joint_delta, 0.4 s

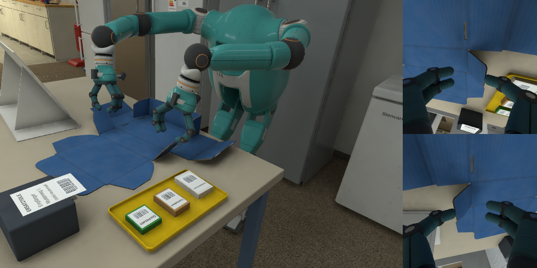R joints 105 39 -75 47 -85 70 118, 713 -126 70, 21 20 -96, -6 98 19, 50, tips 0 -32 132, 12 35 135, -12 35 134. L joints 100 44 -68 57 -94 72 124, 702 150 69, 25 -18 -95, 3 98 -18, 50, tips 0 33 132, 12 -35 135, -12 -35 135. Torso joints 415. Base. Camera 1242 632 443, -74 -51 -45, -59 80 7

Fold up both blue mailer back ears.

R463525504510503474470502t500498503i500499500m500500500 L461524503508504471472499t500500502i500500500m500500500 B500500500
